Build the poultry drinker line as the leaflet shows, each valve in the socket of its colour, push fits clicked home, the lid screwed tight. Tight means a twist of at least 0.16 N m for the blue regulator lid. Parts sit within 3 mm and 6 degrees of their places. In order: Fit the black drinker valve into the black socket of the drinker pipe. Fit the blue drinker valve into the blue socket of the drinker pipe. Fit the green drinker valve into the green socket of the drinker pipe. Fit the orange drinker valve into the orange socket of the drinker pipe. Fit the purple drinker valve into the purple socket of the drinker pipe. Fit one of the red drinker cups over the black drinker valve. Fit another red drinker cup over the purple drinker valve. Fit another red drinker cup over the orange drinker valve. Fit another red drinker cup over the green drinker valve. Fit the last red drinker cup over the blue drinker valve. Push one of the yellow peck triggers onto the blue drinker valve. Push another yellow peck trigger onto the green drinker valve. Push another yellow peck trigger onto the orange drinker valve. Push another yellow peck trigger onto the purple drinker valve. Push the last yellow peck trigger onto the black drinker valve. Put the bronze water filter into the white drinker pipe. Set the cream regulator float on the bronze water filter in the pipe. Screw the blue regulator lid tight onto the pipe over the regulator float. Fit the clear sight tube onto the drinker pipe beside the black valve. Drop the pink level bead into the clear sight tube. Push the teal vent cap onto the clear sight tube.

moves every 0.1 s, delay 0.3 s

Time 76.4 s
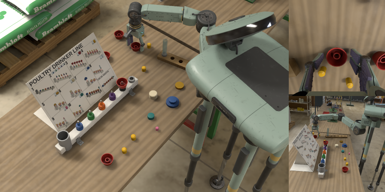C553 R487876626500600500422500563076e575815606

hold
hold
hold
hold
hold
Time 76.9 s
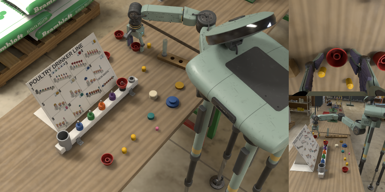C553 R487877626500600500422500563073e575815606

hold
hold
hold
R500500500500500500490
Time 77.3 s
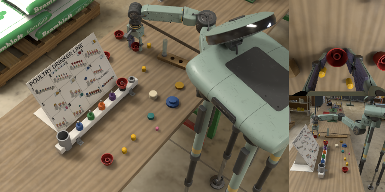C553 R487877626500600500422500563053e575815606

hold
hold
hold
hold
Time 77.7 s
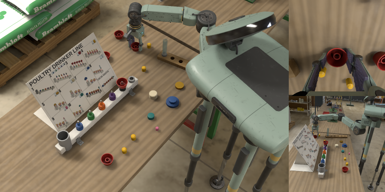C553 R487877626500600500422500563053e575815606

R499489498
R498477494
R495468481
R491466467
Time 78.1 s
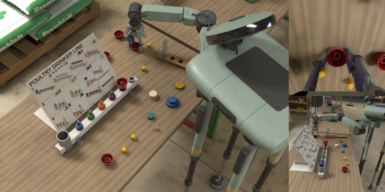C553 R487876626500600500422500563052e575815606

R488469459
R486472453
R486477451
R486481450
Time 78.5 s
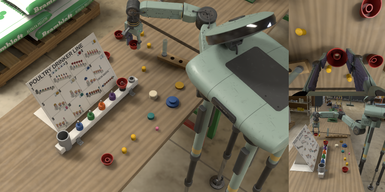C553 R484863616500600501422499563052e574809604

R486483449
R485484448
R485485448
R485487448
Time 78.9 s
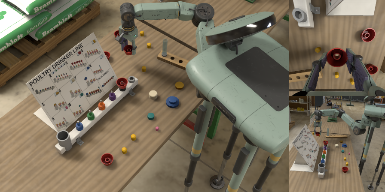C553 R478853594500600501422500563052e569801602

R484488447e470502496
R485489446e467506496
R485491448e468497491
R485492447e468489486
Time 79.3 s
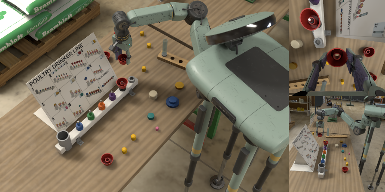C553 R472847571500600501422500563052e559795599

R485495448e465498487
R485497449e462507487
R487501455e466506487
R490505463e474502487
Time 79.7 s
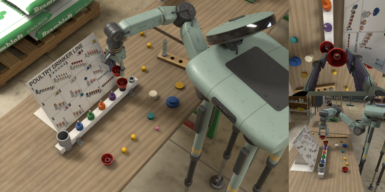C553 R466843548500600501422500563052e544794594

R494510478e485502493
R497512491e494504498
R499507498
hold
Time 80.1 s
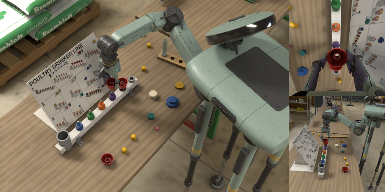C553 R461844530500600501422500563052e530796588

R500500500
hold
hold
hold
R500506501
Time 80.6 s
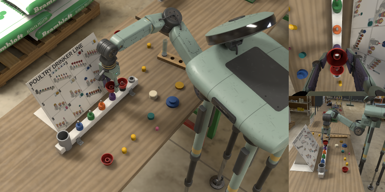C553 R460847529500600500422500563052e528797587

R500512501
R500514500
R500513500
R500514500
R500514500
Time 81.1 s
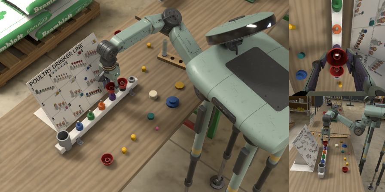C553 R460849529500600500422500563052e528798588

R500512500
R500509500
hold
hold
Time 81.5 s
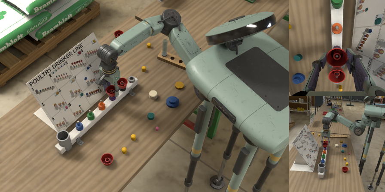C553 R460855529500600500422500563052e528800589

R500501500500500500515
hold
hold
hold
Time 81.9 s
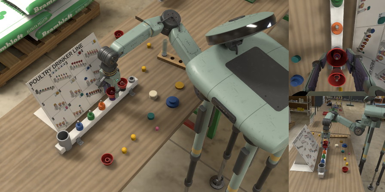C553 R460858529500600500422500563052e528801589

hold
hold
hold
hold
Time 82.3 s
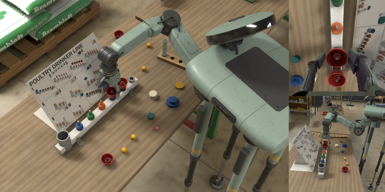C553 R460858529500600500422500563067e528802589

R500489500
R501478502500500500509
R505472508
R509471517
R514477530
R519485542
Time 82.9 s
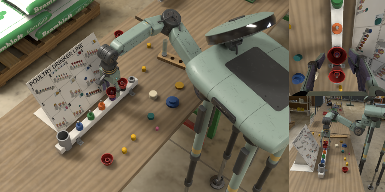C553 R461853529500600500422500563068e528799589

R519492549
R515497550
R511500552
R508502554
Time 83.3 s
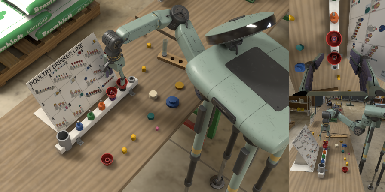C553 R466843542500600500422500563076e539797593

R505503554
R502505553
R499507552
R497508552
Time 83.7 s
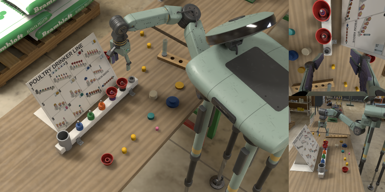C553 R471843564500600500422500563076e552801599

R495509553
R493509551
R492510552
R491511552
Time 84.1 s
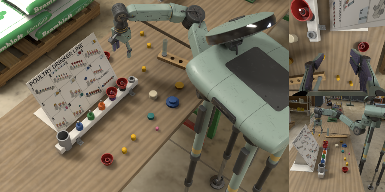C553 R471845587500600499422500563076e558805602

R491512551
R491513550
R491515550
R491517549
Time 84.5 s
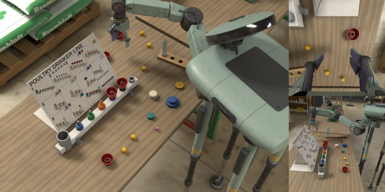C553 R468850610500600499422501563076e555809602

R492519549
R493520546
R495522537
R496522528
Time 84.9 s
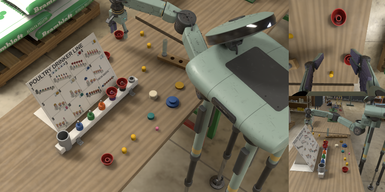C553 R464856632500600499422501563076e547812601

R497518515
R497514505
R498507501
hold
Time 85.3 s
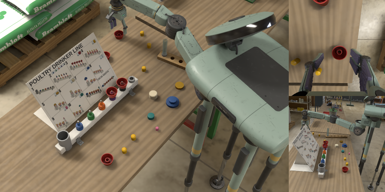C553 R463865648500600499422501563076e536817598

hold
R499500500
hold
hold
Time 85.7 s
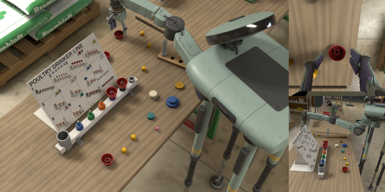C553 R462869650500600500422500563076e535819598

hold
hold
R500509500
R500518500
R500519500
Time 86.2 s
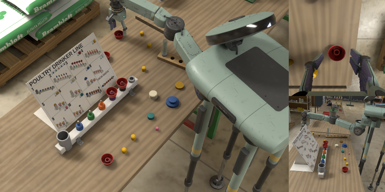C553 R462869650500600500422500563076e535819598

R500513500
R500507500
hold
hold
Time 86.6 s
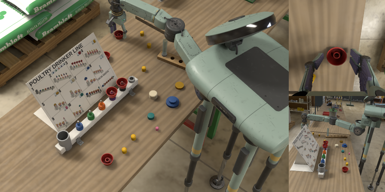C553 R462875650500600500422500563076e536822599

R500500500500500500469
hold
hold
hold
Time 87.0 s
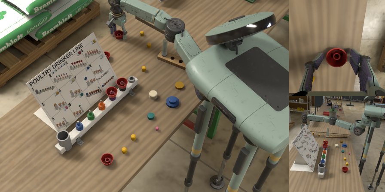C553 R462877650500600500422500563076e536823599

hold
hold
hold
hold
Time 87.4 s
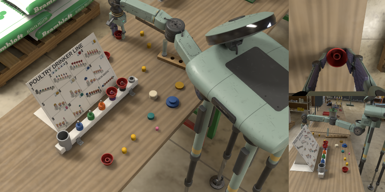C553 R462877650500600500422500563053e536823599

R500500500500500500490
hold
hold
hold
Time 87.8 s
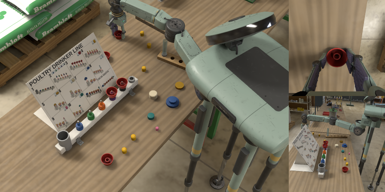C553 R462877650500600500422500563052e536823599

hold
hold
R502490497
R504480491
R510475478
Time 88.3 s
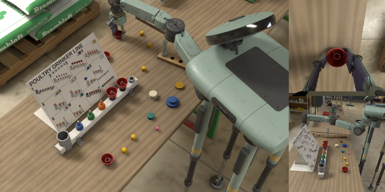C553 R462877650500600500422500563052e536823599

R517476465
R520477457
R520479454
R518482451
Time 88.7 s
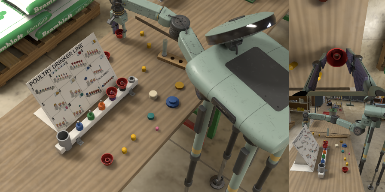C553 R465869643500600501422499563052e542819601

R516484450
R513484449e519495501
R511485448
R508486448
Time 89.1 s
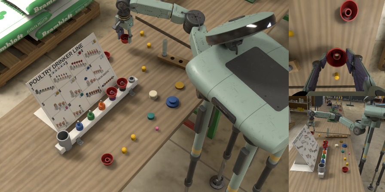C553 R473860623500600501422499563052e560814604

R506486448
R503486447
R500487447
R496488445
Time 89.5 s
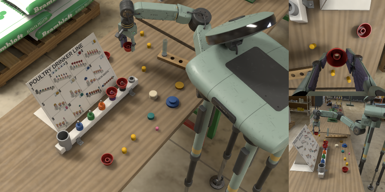C553 R478854601500600501422499563052e566811604

R493488446
R490489448
R488490447
R485491448
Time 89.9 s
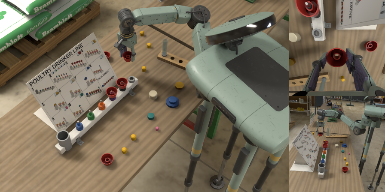C553 R478848578500600501422499563052e564806603

R482491449
R479492451
R477494452
R475495453
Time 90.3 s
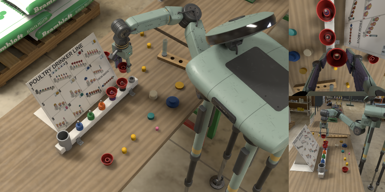C553 R473844555500600501422500563052e552800599

R473497452
R471499455
R470501458
R473505464
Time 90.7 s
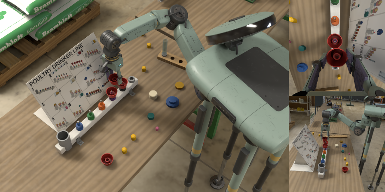C553 R463841534501600500422500563052e535795590

R478509472
R487512485
R495512495
R499508500
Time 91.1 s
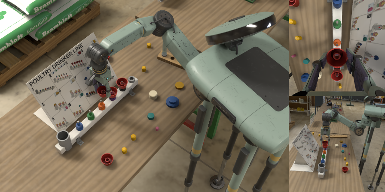C553 R451843517501600501422500563052e518793578

hold
hold
hold
R500505501
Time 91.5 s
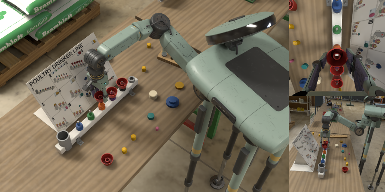C553 R449847514500600500422500563052e514795576

R500511501
R500515501
R500515500
R500514500
R500513500
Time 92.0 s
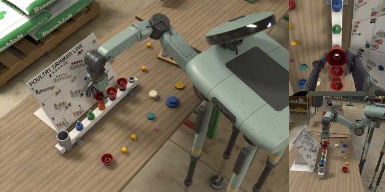C553 R449850515500600500422500563052e514796576

R500512500
R500509500
R500505500
hold
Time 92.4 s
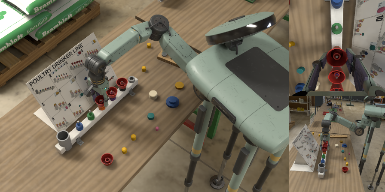C553 R449856515500600500422500563052e514799577

hold
R500501500500500500515
hold
hold
hold
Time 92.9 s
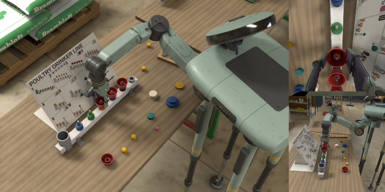C553 R449858515500600500422500563052e513800577

hold
hold
hold
hold
